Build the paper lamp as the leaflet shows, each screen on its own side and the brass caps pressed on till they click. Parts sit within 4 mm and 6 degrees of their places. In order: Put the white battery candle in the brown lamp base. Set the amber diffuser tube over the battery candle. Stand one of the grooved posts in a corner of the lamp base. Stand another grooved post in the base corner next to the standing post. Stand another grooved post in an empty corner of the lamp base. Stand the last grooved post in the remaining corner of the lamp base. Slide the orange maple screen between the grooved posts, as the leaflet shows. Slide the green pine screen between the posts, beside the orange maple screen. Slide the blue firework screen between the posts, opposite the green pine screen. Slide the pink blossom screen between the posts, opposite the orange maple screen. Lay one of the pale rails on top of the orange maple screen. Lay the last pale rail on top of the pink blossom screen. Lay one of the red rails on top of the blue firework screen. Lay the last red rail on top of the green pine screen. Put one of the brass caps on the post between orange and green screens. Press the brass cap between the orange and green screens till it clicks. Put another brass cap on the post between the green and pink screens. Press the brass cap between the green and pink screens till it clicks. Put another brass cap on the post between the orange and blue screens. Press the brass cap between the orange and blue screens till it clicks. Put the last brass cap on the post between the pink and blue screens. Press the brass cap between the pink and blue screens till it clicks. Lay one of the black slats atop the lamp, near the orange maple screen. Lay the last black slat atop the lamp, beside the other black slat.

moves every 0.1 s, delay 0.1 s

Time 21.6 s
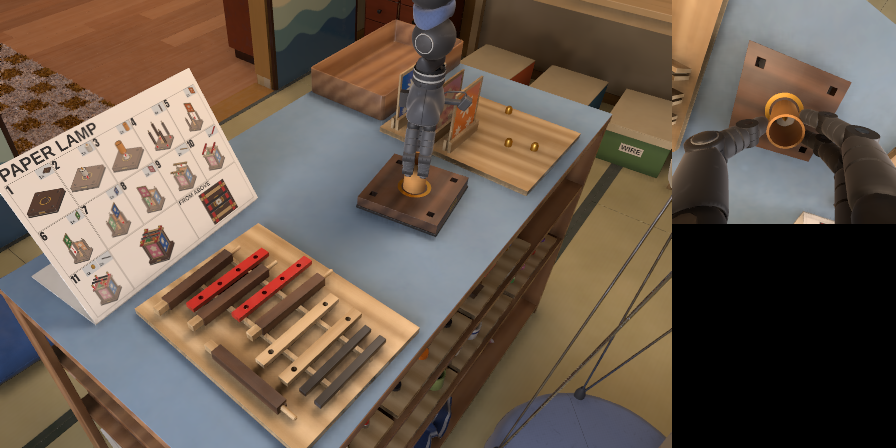C543 R544674488500600499478499403039t500469676i515530678m485531678e602545567

Rt500493500i500509500m500508500
Rt500492500m500508500
Rm500504500
Rt500498500i500502500
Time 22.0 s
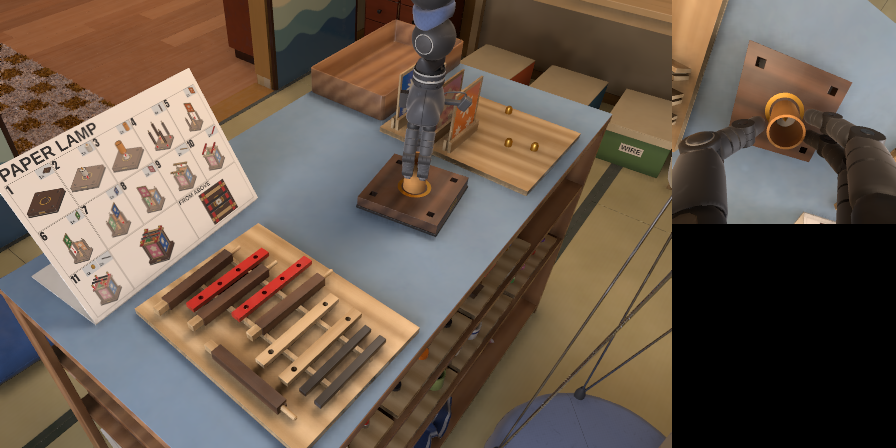C543 R544674488500600499478499403052t500462676i515537678m485538678e603545567

hold
R500494499
R500485499
R500476499t500508500i500491500m500492500
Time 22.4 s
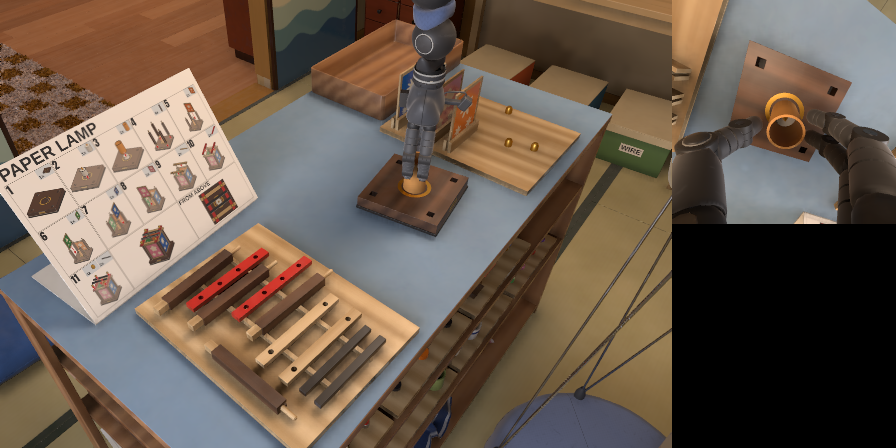C543 R544673488500600499478499403056t500460676i515539678m485539678e603545568

R501470498t500511500i500488500m500488500
R500466498t500511500i500488500m500488500
R500463499t500511500i500488500m500488500e503470502
R501467498i500493500m500493500e500462499
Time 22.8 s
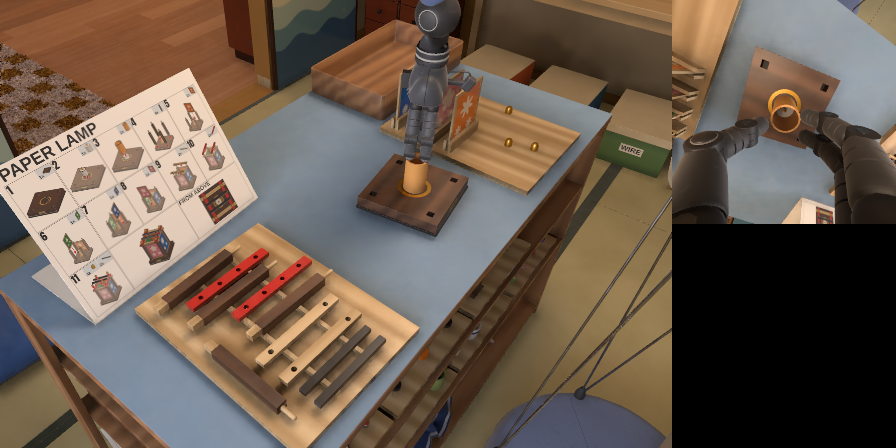C543 R544660488500600499478499403034t500471676i515528678m485528678e604534569

R500476498t500507498i500494498m500495498e498467496
R500485498t500502500i500497500m500498500e500479499
Rt500504499i500496499m500496499
Rt500514495i500488496m500488497
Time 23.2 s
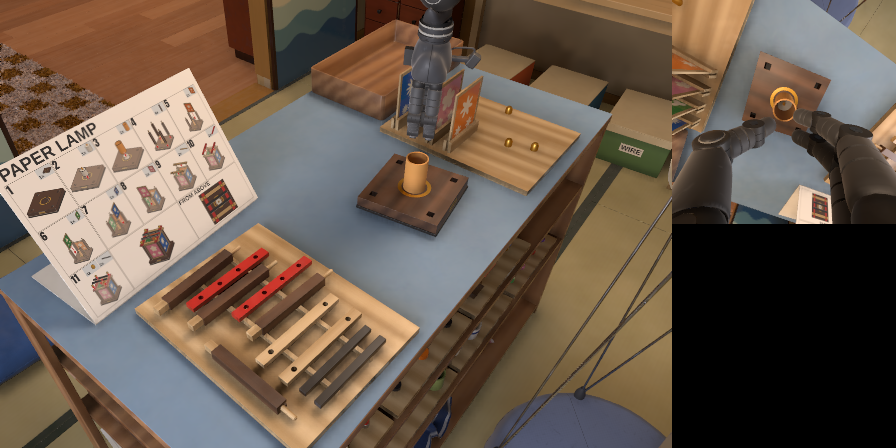C543 R544652487500600499478499403020t500478675i515521677m485521677e603524568

R500500499t500500501i500500501m500500501
Rt500508497i500493498m500494498
Rt500494503i500504502m500503502
Rt500504499i500497499m500496499
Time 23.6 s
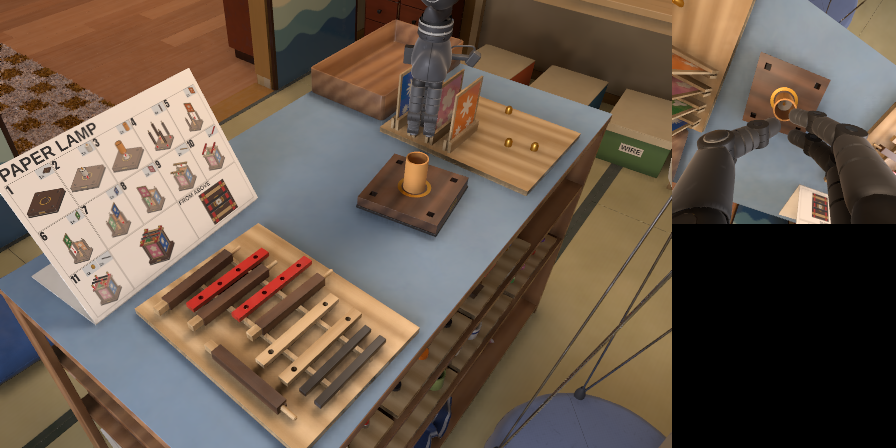C543 R544651488500600499478499403007t500485674i515515676m485516676e603524568

R500496498t500497502i500501501m500502501
R500490499t500496502i500503501m500502501e501492501
R500482499t500495502e501483501
R500475499i500503501e501477501
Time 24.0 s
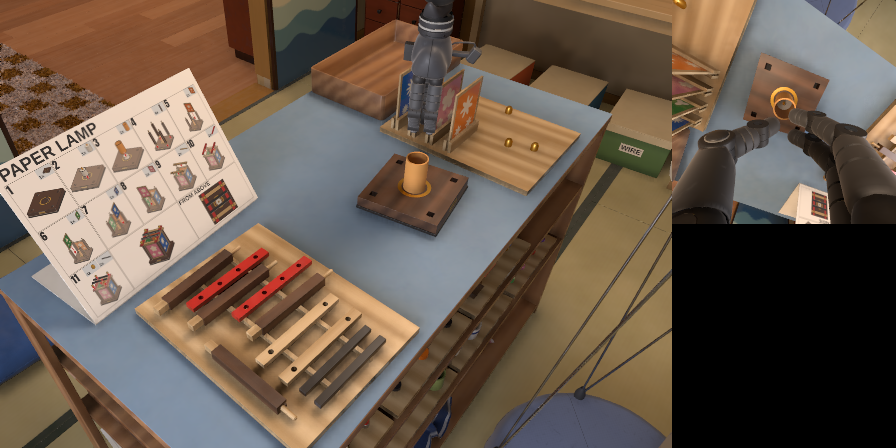C543 R544647488500600499478499403013t500481676i515517677m485517677e603520568

R501475498e501478501
R500478498e501480501
R500485498e501487501
hold
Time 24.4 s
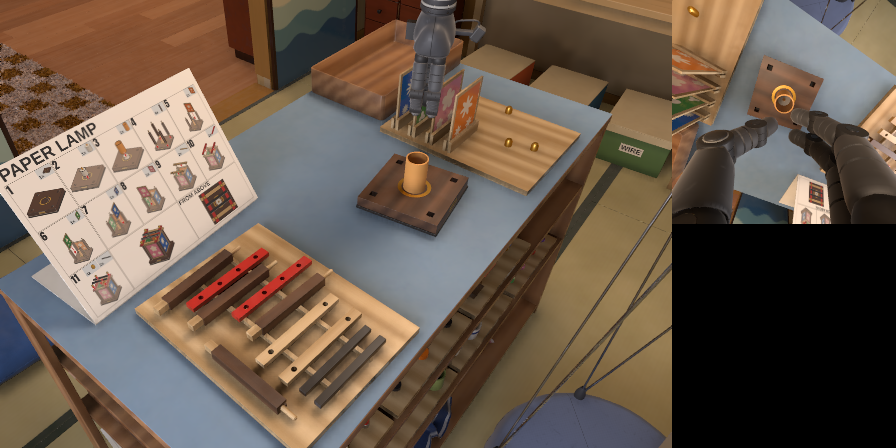C543 R544639488500600499478499403015t500480676i515518678m485518678e603512568

hold
hold
B499498504
B497494513
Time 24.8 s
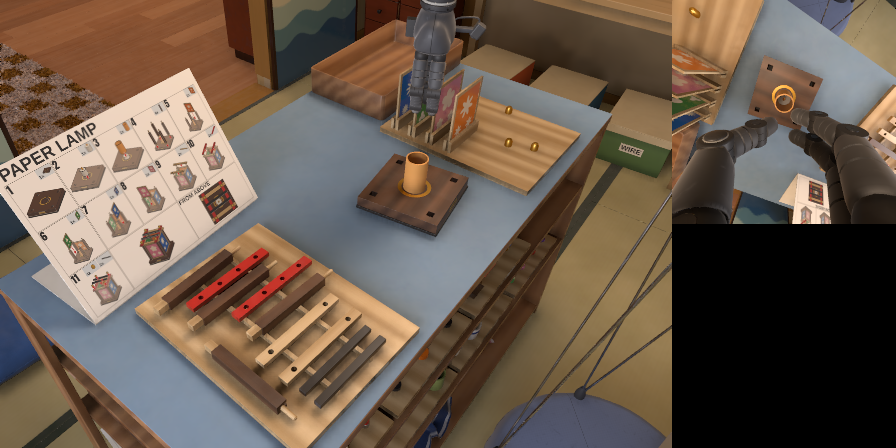C543 R544638488500600499478499403015t500480676i515518678m485518678e603511568

B495490525
B493485537
B490479547
B488475557
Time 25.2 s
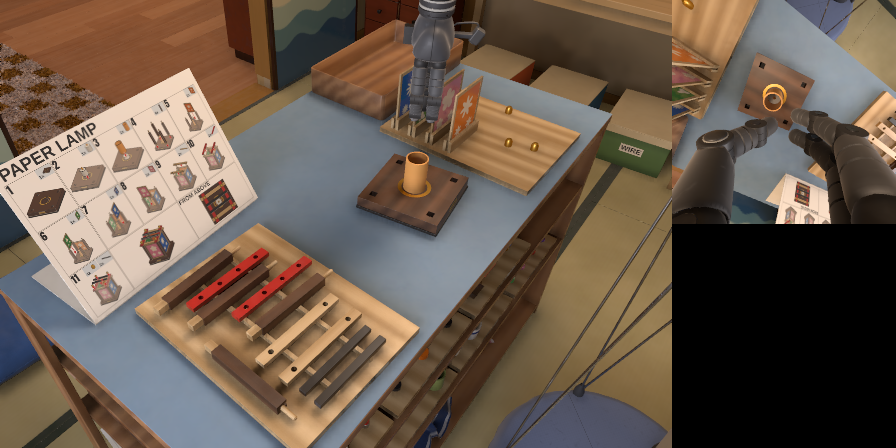C543 R542638479500600499486499401015t500480676i515518678m485518678e596511565

B487472565
B486469572
B486466577
B485465579
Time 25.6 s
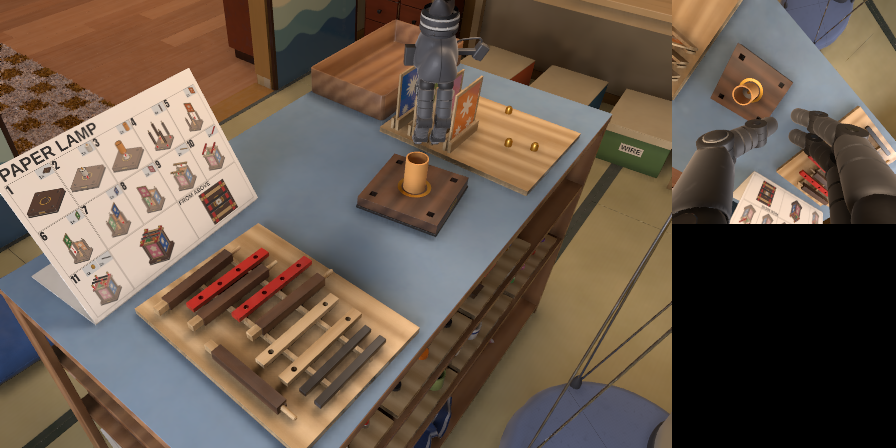C543 R541638460500600499506499400015t500480676i515518678m485518678e578511556

B485465580
B485466578
B485467575
B486470570
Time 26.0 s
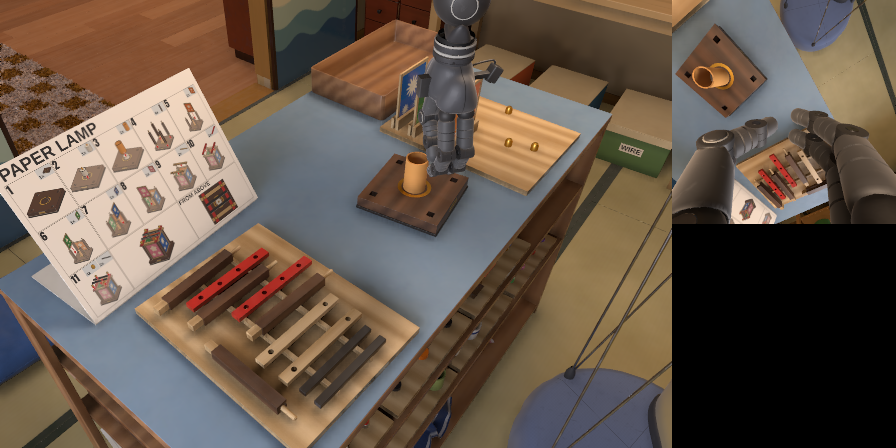C543 R544638438501600499528499404015t500480676i515518678m485518678e558511539

B488473563
B489477554
B491481544
B493486533
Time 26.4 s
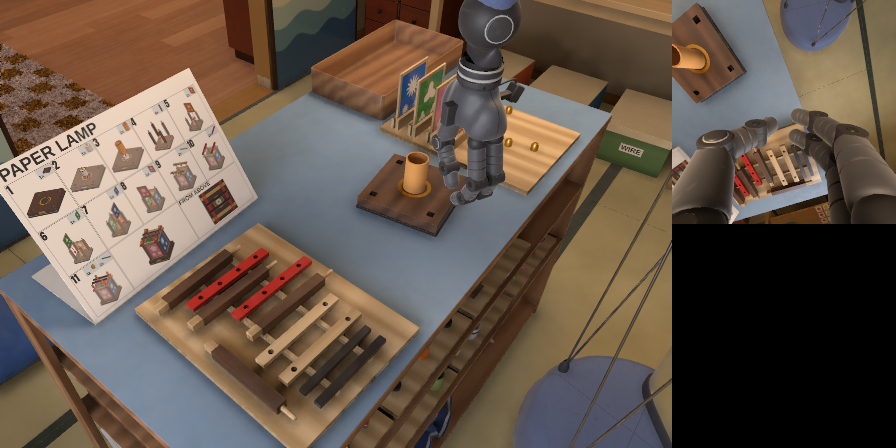C543 R549638422501600499545499411015t500480676i515518678m485518678e545511522

B496491521
hold
hold
hold
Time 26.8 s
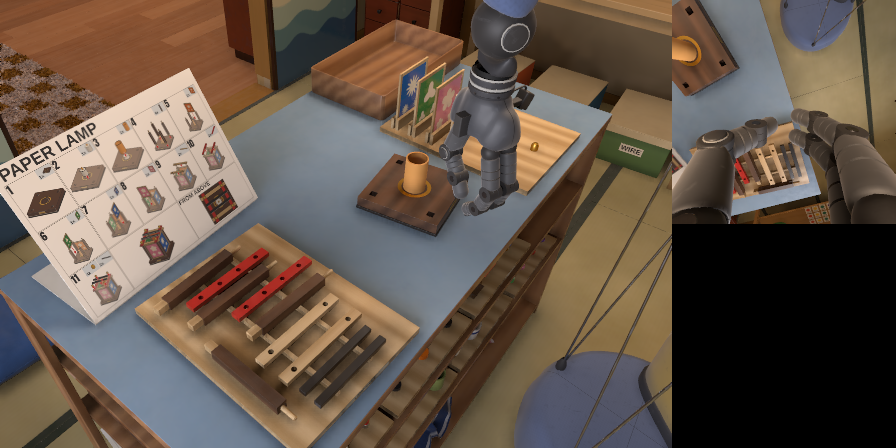C543 R552638417501600499549499413015t500480676i515518678m485518678e541511516

hold
hold
R491498500500498500500
R479498500500497500500
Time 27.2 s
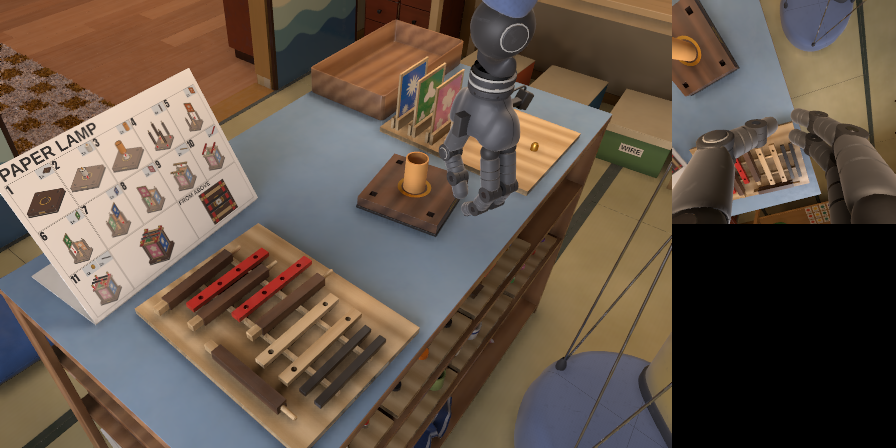C543 R551638417501600499550499413015t500480676i515518678m485518678e541511516

R465503499500496500500
R456509499500495501500e500503498
R451514499500495501500e499505495
R449516499500495501500
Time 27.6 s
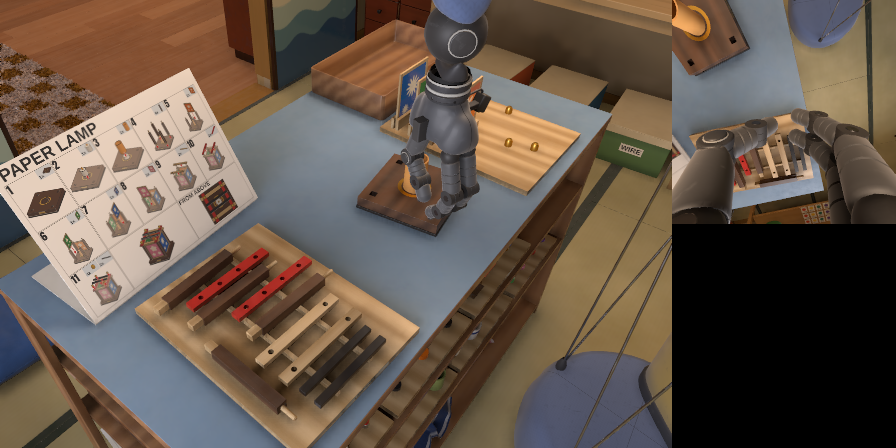C543 R535641418501600499555499417015t500480676i515518678m485518678e541511516

R449518500500496501500
R450520501500496501500
R449520501500496501500e497513484
R449520500500495501500e497513478
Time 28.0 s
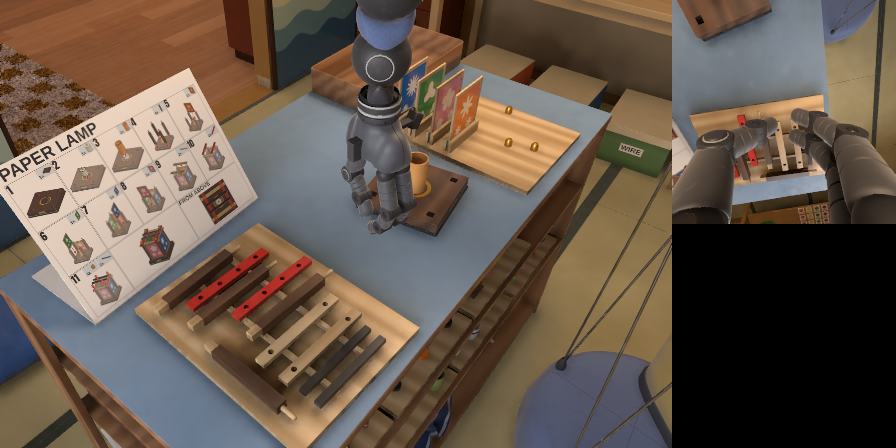C543 R513649418501600500560499420015t500480676i515518678m485518678e540516513

R449520499500495502500e497515478
R451522499500496502500e497518476
R451522500500496502500
R451524500500496502500
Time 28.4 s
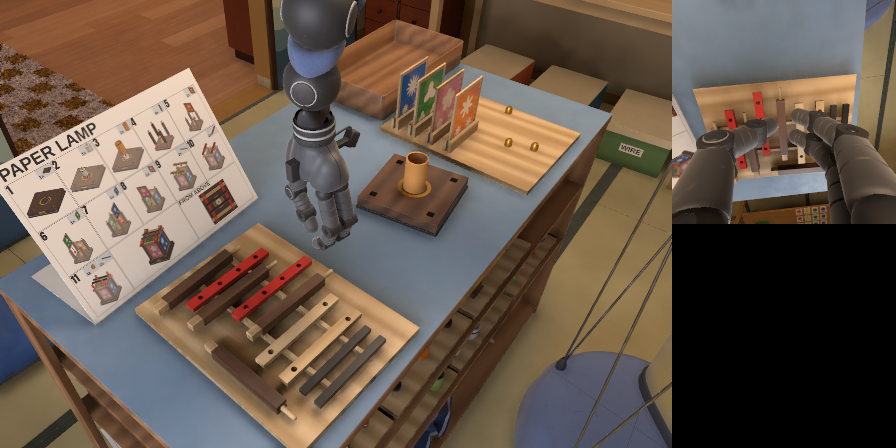C543 R491658419502600500566499425015t500480676i515518678m485518678e539521503

R451524500500496502500
R452525500500496502500e500525459
R456526500500495501500
R461524499500495502500
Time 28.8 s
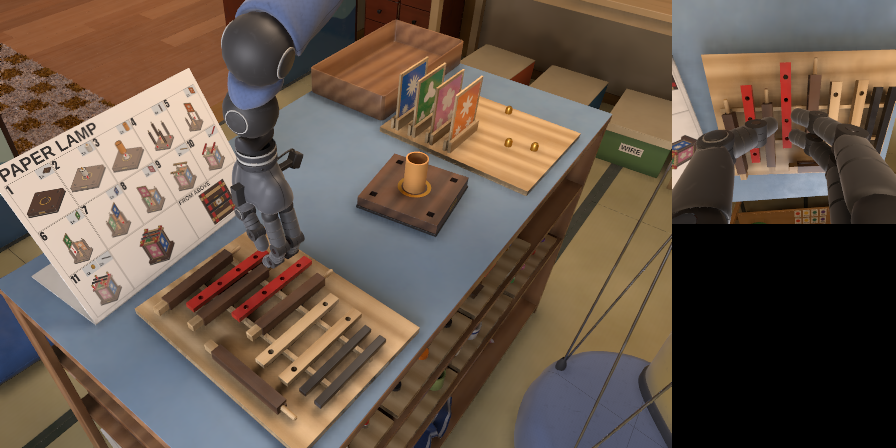C543 R470669419502600500570499429015t500480676i515518678m485518678e538530489

R472521500501496502500
R482516500
R493509499500499502500
R499502499
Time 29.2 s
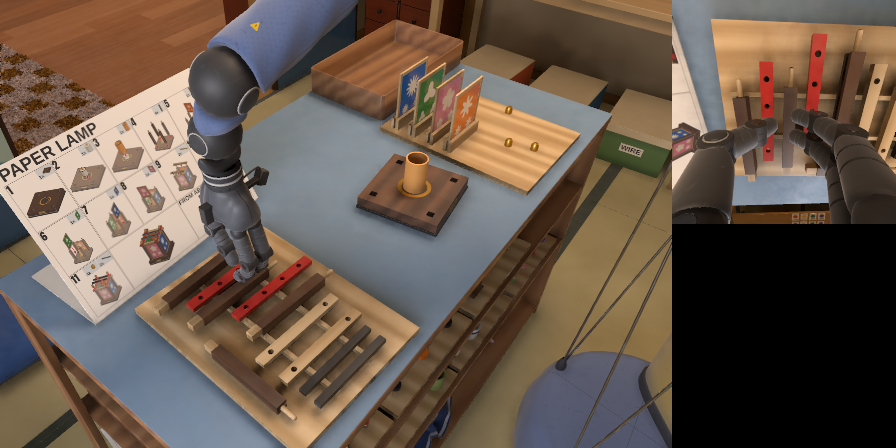C543 R458677419501600500574500432015t500480676i515518678m485518678e540540474

hold
hold
hold
hold
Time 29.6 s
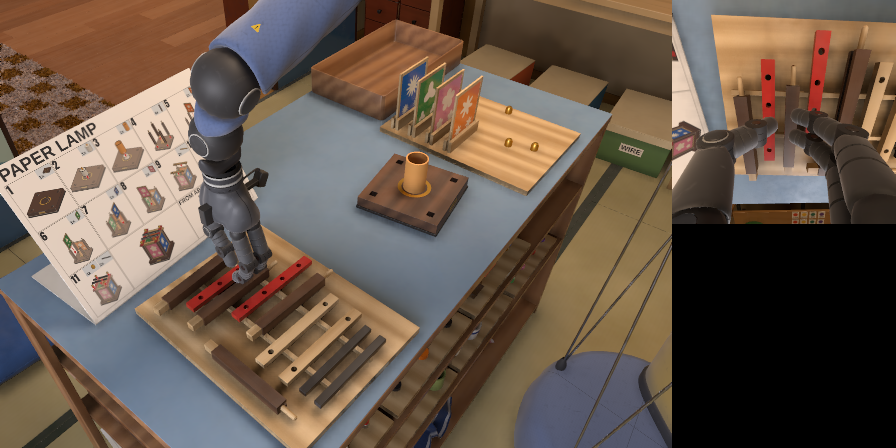C543 R458678419500600500574500433015t500480676i515518678m485518678e541541474

hold
hold
R503499500
hold
hold
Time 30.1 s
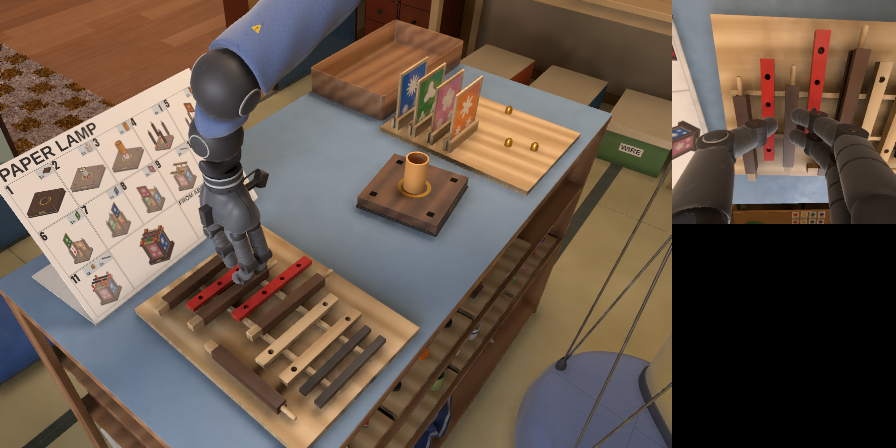C543 R458678419500600500574500433015t500480676i515518678m485518678e541541475

hold
R500502494501499500500
R499506488501498500500e508523474
R499509484500498500500
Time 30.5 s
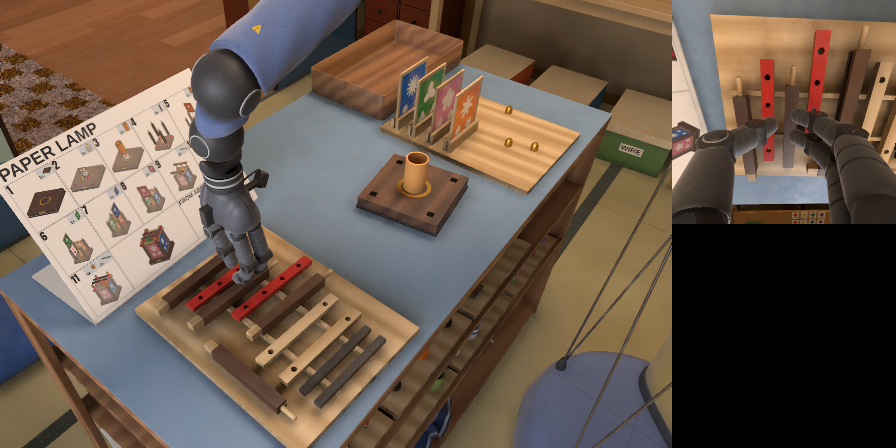C543 R458678419500600500574500433015t500480676i515518678m485518678e541542473

R499510487500498501500
R500509492
R501507498
R501503500
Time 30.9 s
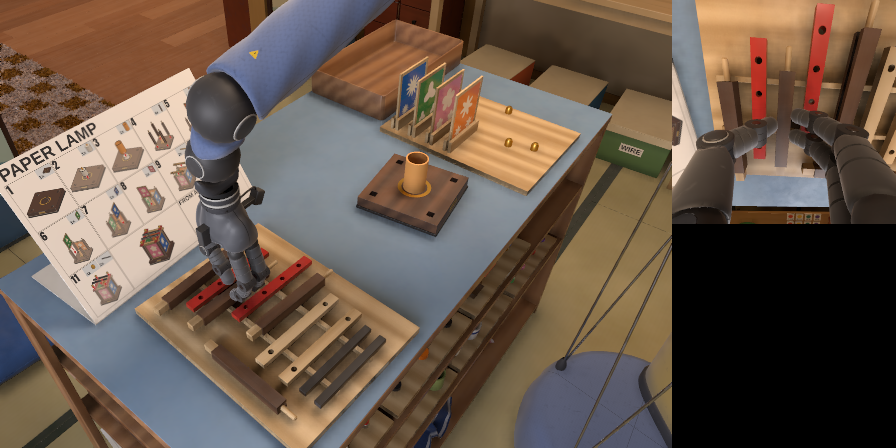C543 R457683413500600501576501435015t500480676i515518678m485518678e543549465

hold
R498500504
R493500508
R490500510
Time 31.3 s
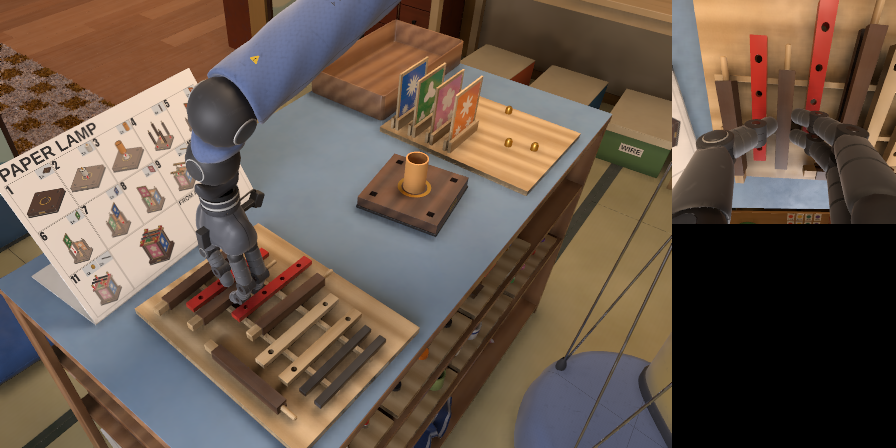C543 R456684414499600500576501435016t500480676i515519678m485518678e544550464

R490499510
R491499510i500499500
R491500511t500501501m500499501
R491500511
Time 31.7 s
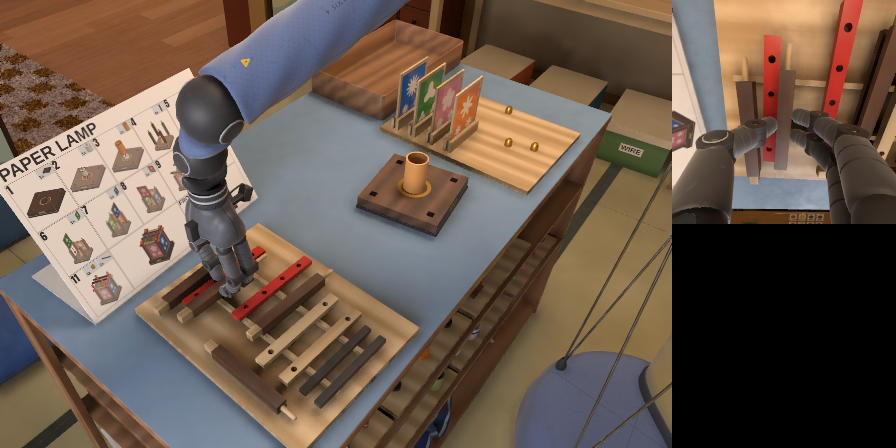C543 R451684418499600500576501435017t500480676i515519678m485519678e545553460

R493500509i500498500
R501500502e513523476
R509500496i500497499m500497499
R514501492i500497499
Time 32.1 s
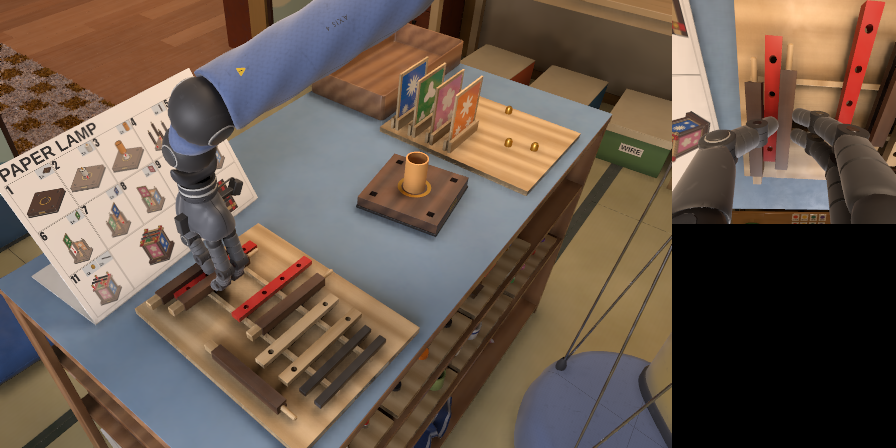C543 R447684421499600500576501435017t500480677i515520679m485520679e549559453

R516500492t500501499m500498498e499502503
R517500492500500499500e500502502
R515499493t500499499i500501500m500502499e499498508
R512492495498500501500t500495499i500506499m500507499e491492525
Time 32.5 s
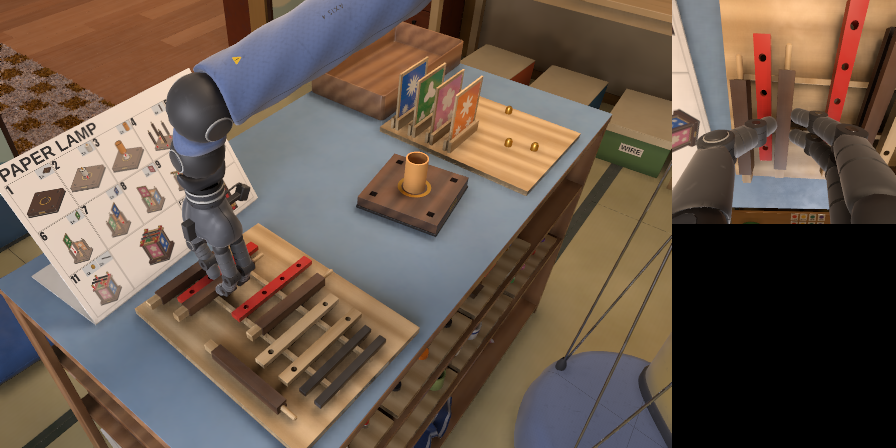C543 R450684418499600501576501435016t500479677i515518678m485518678e547558457

R507484499496500503500t500494499i500507499m500508500e488487541
R503482503493500505500i500506500m500505501e488484554
R504488502491500507500t500499500i500503501e491489558
R503490501490500507500
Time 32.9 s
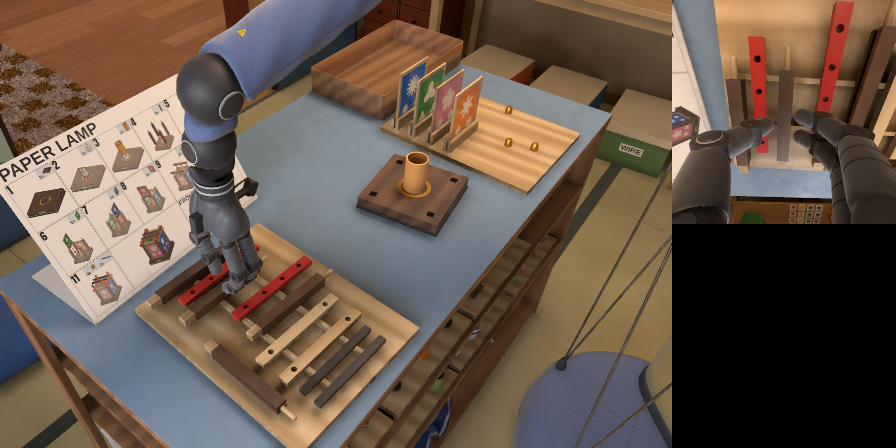C543 R453680417495600496576502435028t500474676i515524677m485525678e542550476

R502491500491500506500
R502494498494500504500
hold
hold
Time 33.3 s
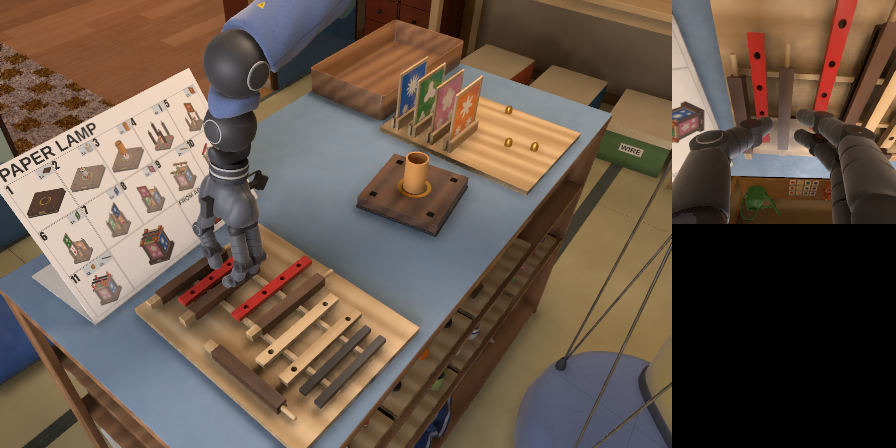C543 R453677417486598485576501435028t500474676i515525678m485525678e540548496

hold
hold
hold
R501498500
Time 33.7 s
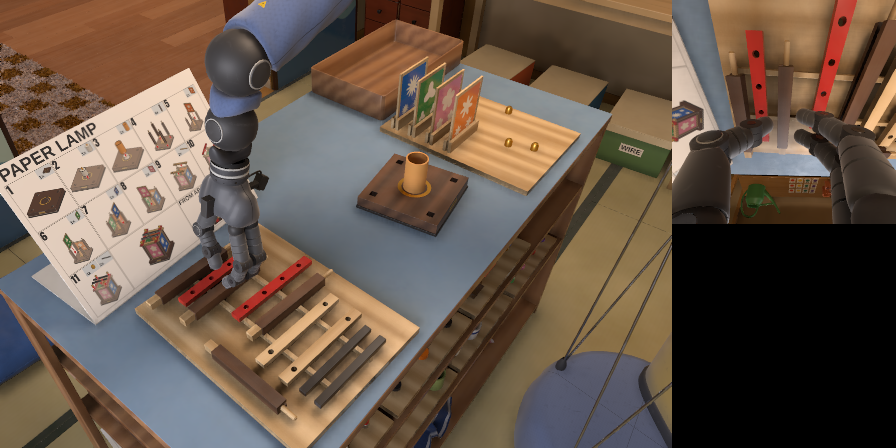C543 R453678417486598485576501435028t500474676i515525678m485525678e541548496

hold
hold
R501501499503499498500i500498500m500498500
R500503498505499496500t500504501i500494500m500494500
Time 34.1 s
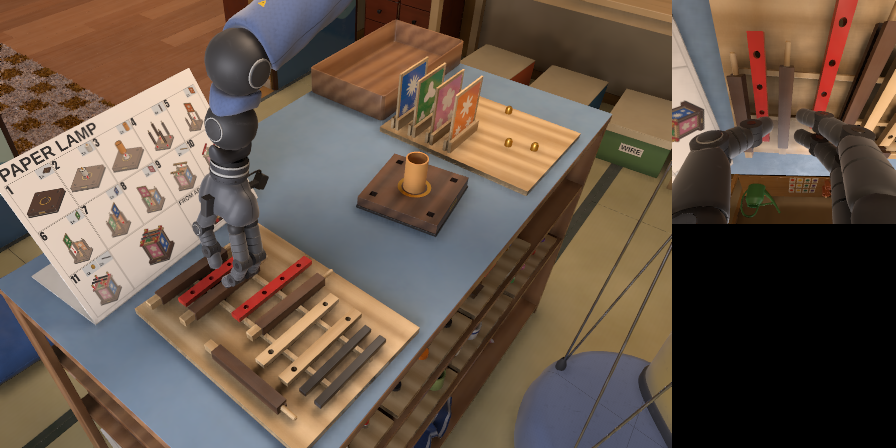C543 R453677417486598485576501435028t500474676i515525678m485525678e541548496

R500505496507499495500
R500507497508499494500t500505500i500495500m500495500
R500509498509499494500t500503499i500497499m500497499
R500507498508499495500t500508497i500493498m500493498
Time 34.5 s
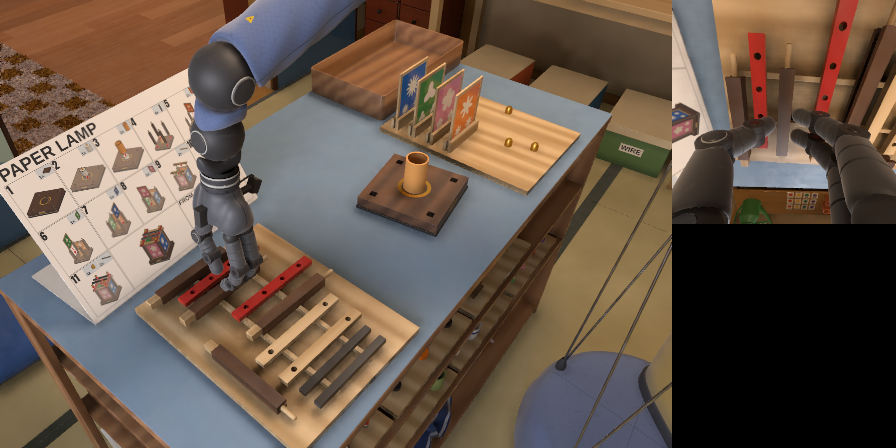C543 R453680417493600493577501436019t500478677i515520678m485520678e541550480

R501506498505500497500t500501500i500499500m500499500
R502506499503500499500
Rm500503501
R503504501501500500500i500503502
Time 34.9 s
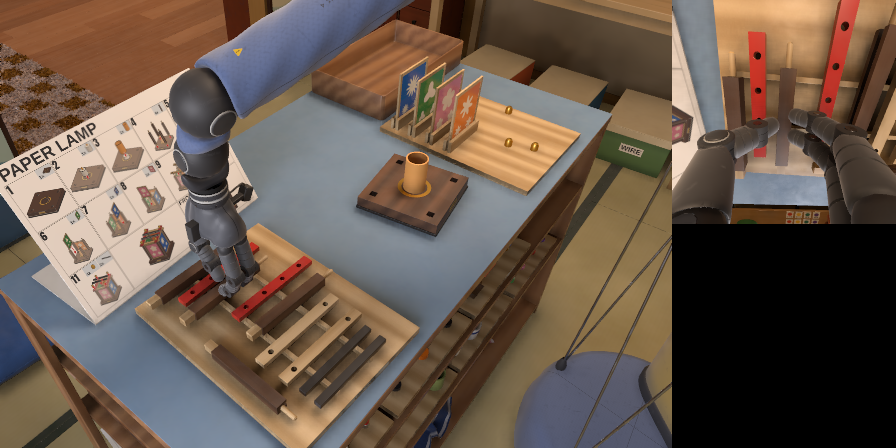C543 R452683416499600500578500437012t500481676i515515677m485516677e546556460

R499504505i500503501
R495501507m500501500e511514476
R493499509t500501500e510513479
R494497509m500499500e511515481
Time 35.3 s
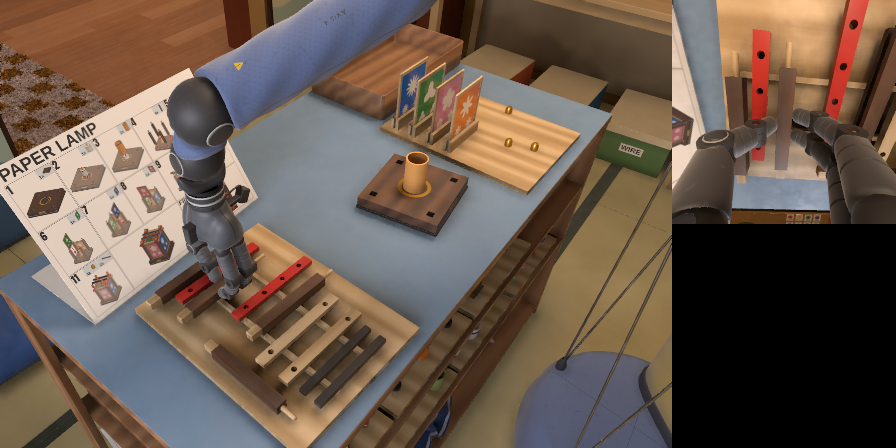C543 R450685417500600500578500437018t500479677i515520679m485520678e549559453

R494497509i500499500
R496497508i500498500m500498500
R503498503i500498499e499499505
R510498496t500502499i500497499m500497499e495493509
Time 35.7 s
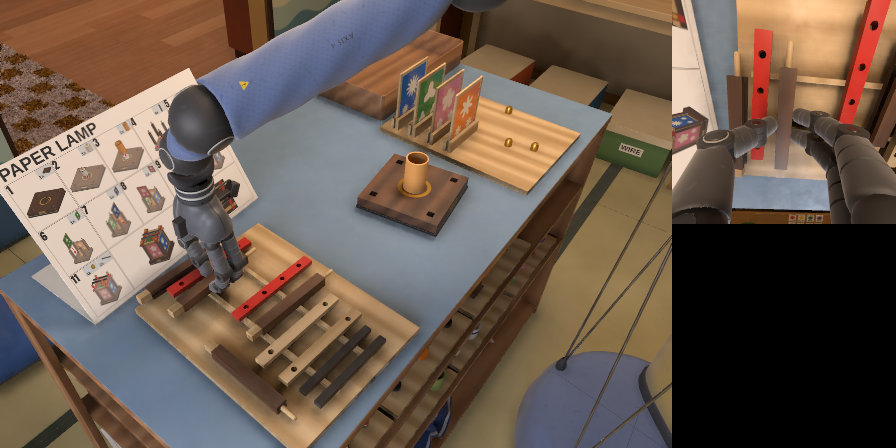C543 R446684420500600500578500437018t500479677i515520679m485520679e551563448

R514497492e496494507
R516497491e499500503
R516498493i500497499e500502504
R516497494t500498499i500502499m500502499e497499509
